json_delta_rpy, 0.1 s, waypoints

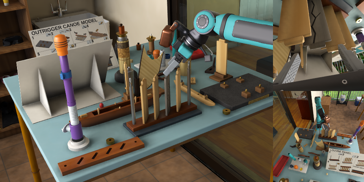R 491 403 221, 28 58 -76, -90 44 0, 81. Camera -693 697 724, 89 -12 -44, -17 -98 -7

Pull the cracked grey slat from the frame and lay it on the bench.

{"arm": {"position": {"x": 4.3, "y": 8.9, "z": -37.3}}}
